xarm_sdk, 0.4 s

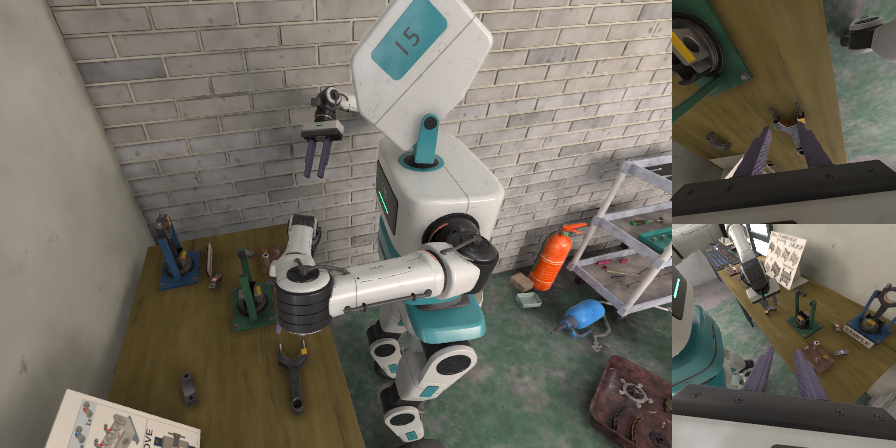R 304 -265 1135, 27 71 -66, 83 -51 -21, 38. L 398 142 929, 20 42 -89, -98 13 -16, 48. Base. Camera 329 669 1648, -8 -79 -61, -99 11 -2
right.set_servo_cartesian([303.6, -265.1, 1134.6, -161.9, -46.4, 45.0])
right.set_gripper_position(251)
left.set_servo_cartesian([397.7, 141.8, 929.3, -169.8, 25.7, -92.9])
left.set_gripper_position(318)
base.move(0.0, 0.0, 0.0)

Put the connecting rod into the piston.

right.set_servo_cartesian([366.6, -230.8, 1060.8, -166.5, -48.8, 61.4])
left.set_servo_cartesian([397.4, 196.7, 917.4, -178.7, 32.0, -86.1])
